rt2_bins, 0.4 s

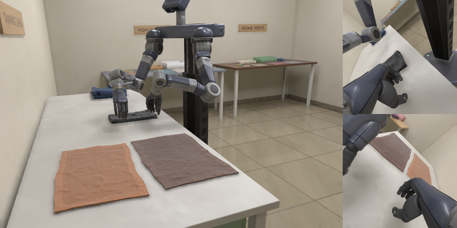R 560 38 882, 4 -2 -100, 43 90 0, 36, tips 15 22 124, 21 73 125, 4 72 125, -12 73 121, -28 74 109. L 388 125 882, 0 0 -100, 43 90 0, 36, tips 15 -21 124, 21 -72 126, 4 -73 125, -12 -73 122, -27 -75 109. Base. Camera 1385 1216 1301, -68 -67 -28, -69 72 -3

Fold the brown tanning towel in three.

0 128 128 128 128 128 128 160 128 128 128 128 128 128 128 128 128 128 128 128 128 128 128 128 128 128 128 128 128 159 128 128 128 128 128 128 128 128 128 128 128 128 128 128 128 154 196 128
